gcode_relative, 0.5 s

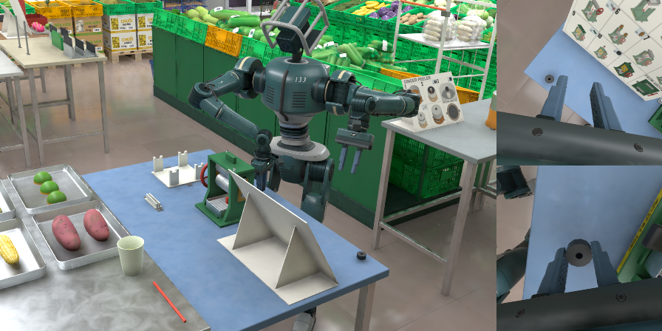R 314 -1 895, 1 0 -100, 100 0 1, 30. L 566 416 1166, 43 -1 -90, -4 -100 -1, 31. Base. Camera 2138 851 1861, -82 -41 -40, -46 89 3

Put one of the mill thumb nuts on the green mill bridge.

T1 G91 G1 X3.4 Y-2.3 Z13.0 A0.5 B0.2 C5.5 S0.4
